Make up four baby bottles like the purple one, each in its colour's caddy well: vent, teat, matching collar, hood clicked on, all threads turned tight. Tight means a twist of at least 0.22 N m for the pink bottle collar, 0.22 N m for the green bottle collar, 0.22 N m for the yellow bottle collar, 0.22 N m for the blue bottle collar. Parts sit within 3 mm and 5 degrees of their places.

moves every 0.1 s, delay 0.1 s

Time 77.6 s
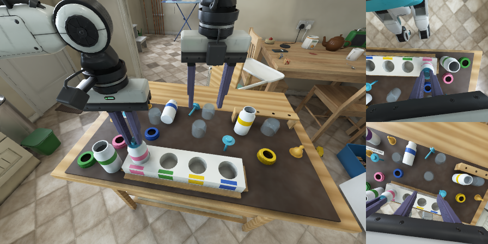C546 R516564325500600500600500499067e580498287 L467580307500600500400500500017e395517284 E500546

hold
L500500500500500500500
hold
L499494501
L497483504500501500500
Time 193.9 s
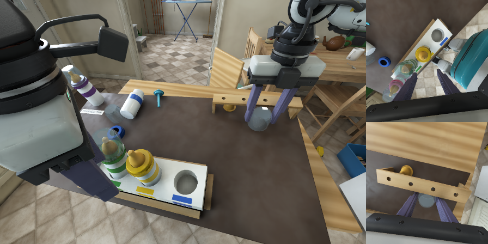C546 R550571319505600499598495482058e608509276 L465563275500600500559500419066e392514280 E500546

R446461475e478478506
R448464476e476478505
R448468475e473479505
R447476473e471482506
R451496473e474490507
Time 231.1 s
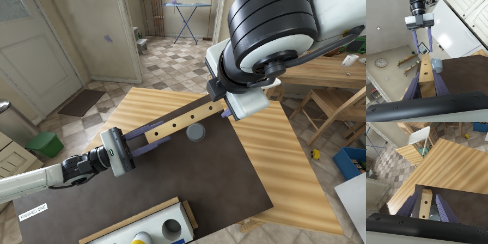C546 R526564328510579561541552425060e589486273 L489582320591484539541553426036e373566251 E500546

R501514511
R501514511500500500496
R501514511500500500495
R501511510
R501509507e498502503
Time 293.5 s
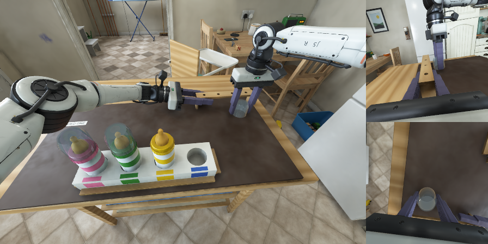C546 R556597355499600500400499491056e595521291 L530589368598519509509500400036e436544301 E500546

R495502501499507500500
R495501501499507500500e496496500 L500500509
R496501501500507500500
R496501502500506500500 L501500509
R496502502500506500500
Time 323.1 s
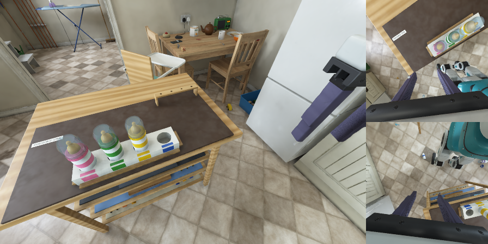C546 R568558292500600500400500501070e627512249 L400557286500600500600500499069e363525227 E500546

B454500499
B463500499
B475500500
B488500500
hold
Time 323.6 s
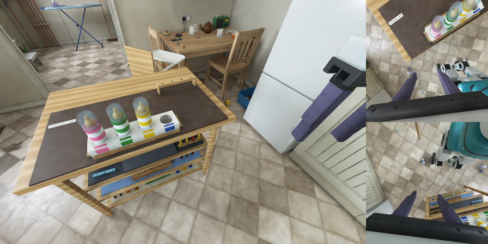C546 R568557292500600500400500501070e627512253 L400557286500600501600500499069e363525231 E500546

hold
hold
hold
hold
hold
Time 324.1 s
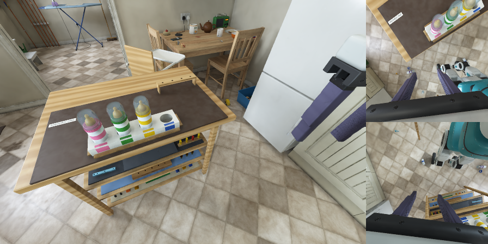C547 R568558292500600500400500501070e627512252 L400557286500600500600500499069e363525230 E500546

R503506498500496500500 L500507499
R508514495500491500500 L500515497
R516526491500483500500 L500529494
R522536488501475500503 L500541492
R524540486501472500500 L500546491
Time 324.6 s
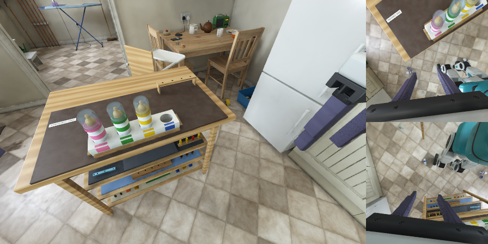C547 R571564290500600500401500486070e630517249 L400564284500600500600500499069e362531229 E500546

R524541486500472500500 L500546490e500530482
R524541486500471500500 L499547490e502522477
R525541486500471499500 L499550488e503518473
R523541485500472499500 L499547487e504513473
R521542484500472500503 L499545487e505507475
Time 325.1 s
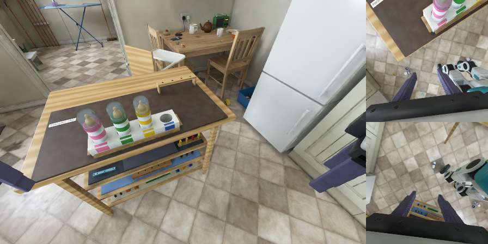C547 R586589282500600500425500433073e638536227 L400593279500600500600500499069e363547216 E500546

R519543484500471500500 L499545487
R517543483500471499500 L499545486
R514543482500470499500e496513468 L499545485
R512544481500468500500 L499545484e505497481
R511544481500467500500 L498544483e502484485
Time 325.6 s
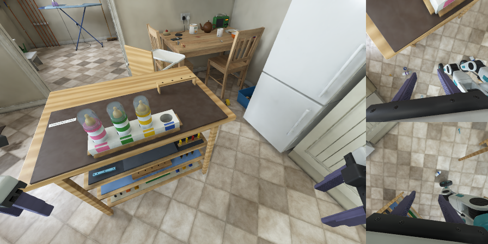C547 R594610273500600500466500406076e637543211 L400615272500600500600500499069e365550205 E500546

R510544480500467500500 L498544482e500479493
R507544480501467500500 L498543482e498478500
R506544479501466500500e499488492 L498543482500500501500e497481509
R505544479500466500500e503480506 L498543481e494484517
R503544479500466500500e506482518 L499543481e494488523
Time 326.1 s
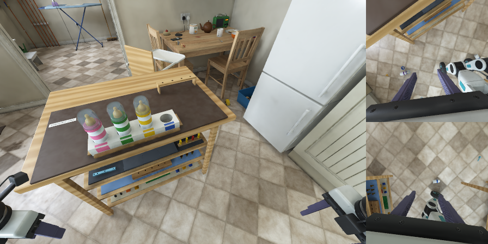C546 R599635262500600500528500404076e634542201 L399639262500600500600500499069e364540204 E500546

R502544479500467500500e506486525 L499543481e494494528
R502544478500467500500e506493531 L500543481e495499532
R501544477500467500500e504502532 L501543481
R500543477500467500500e503511531 L501542481
R500543476500470500500 L502542481e502520532
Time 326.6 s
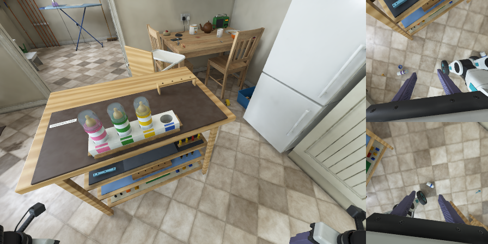C547 R600663249500600500583500445076e638539218 L398667251500600499600500499069e362541224 E500546

R500540477500474500500 L503540481e504523528
R499528484500482500500 L503529486e503519515
R499516491500491500500e498511510 L502518491e503514505
R500511494500495500500e499508502 L500512494
R500510493500495500500e499507503 L500510496
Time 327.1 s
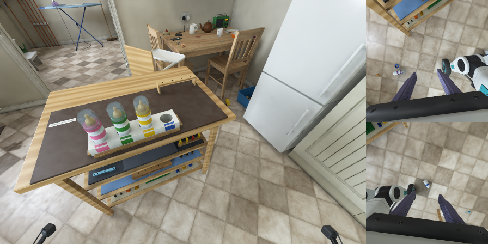C547 R600678240500600500597500477076e637546228 L400682244500600500600500499069e363550232 E500546

R500510495500495500500e499507503 L501510495
R500511494500495500500 L501510495
R500511495500495500500e498510501 L501510494
R500510495500495500500e499509494 L501510495
R499510494500495500500e499511489 L501511496e502509498
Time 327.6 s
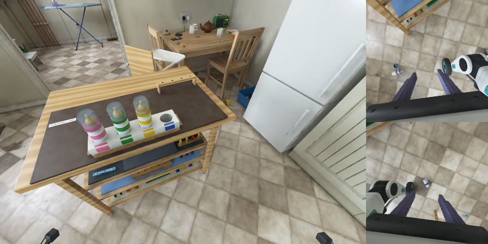C547 R600684237499600500599501487076e636551228 L400688241500600500600500499069e365555235 E500546

R500510493500495499500e498511487 L500511496e501510494
R500510493500495499500e498511486 L500510495e502510492
R500511494500495500500e498511486 L501510496e502510490
R500511494500495500500e497511486 L501511495e502510489
R500511494501495500500e497510486 L501511495e502511490
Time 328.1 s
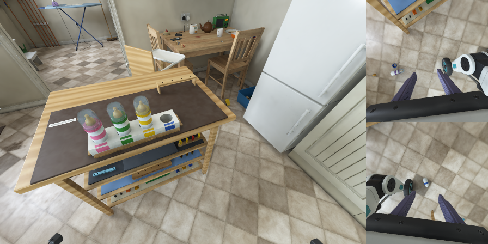C547 R600689234500600500600500497076e635558220 L400694238500600499600500499069e366561230 E500546

R500510494501495500500e497510486 L501511495e503510490
R499511494500495500500e496511486 L501511495e503510489
R499521488500490500500e491520476 L502516493e506516484
R498534480500484500500e482531462 L503525490e510523477
R498537477500482500500e477533460 L503526488e511524477
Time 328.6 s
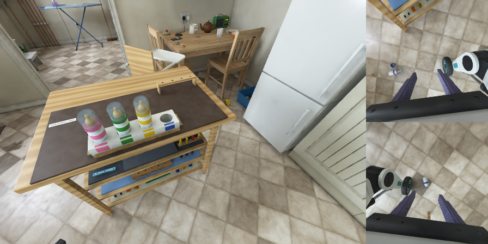C547 R599698228500600500599500512076e630567208 L401701235500600499600500499069e369569222 E500546

R499533479500483499500e477528467 L502522489e511519481
R499527484500486499500e480522476 L501515494e508513487
R499521487500489500500e483517483 L501509496e505508492
R499515491500493500500e488511489 L501505498
R499509495501496500500
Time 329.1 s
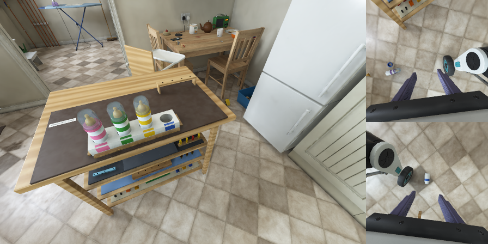C547 R598714219500600499593501537076e620579196 L402711231500600500600500499069e373576216 E500546

R499505498501498500500 L500500500
R500502499500499500500
hold
hold
hold
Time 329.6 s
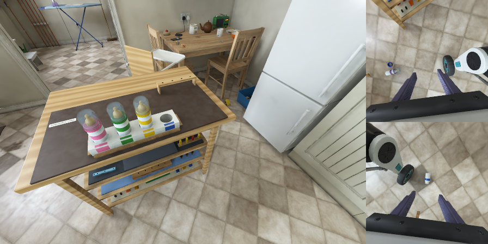C547 R598716218500600500592500540076e619580196 L402711231500600500600500499069e373576216 E500546

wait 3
R500499501
hold
R500500500
hold
R500501500
R500503500 L500502500
R500506500e499506498 L500506500e500506499
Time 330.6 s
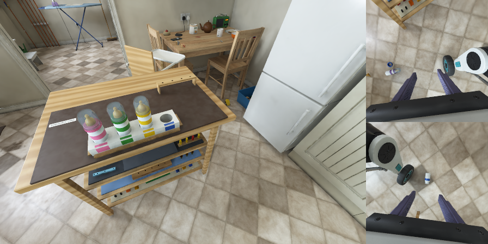C547 R598716218500600500592500540076e619580196 L402711231500600500600500499069e373576216 E500546

R500509500e500510498 L500510500e499510499
R500512500e501513499 L500513500e499513500
R500516500e501516500 L500515500e499515500
R500519500e500520500 L500519500e500519500
R500522500e499522500 L500522500e501522500
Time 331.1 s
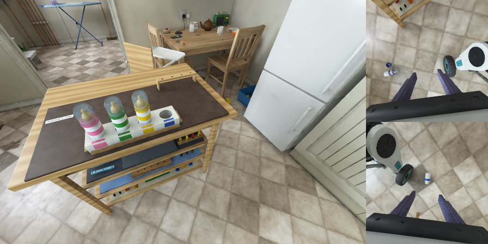C547 R598716218500600500592500540076e619580196 L402711231500600500600500499069e373576216 E500546

R500525500e497525501 L500526500e502524500
R500524500e498524501 L500524500e502523500
R500522500e499522501 L500522500e501521499
R500520500e500520500 L501520500e500520499
R500520500e500520500 L500520500e500520500
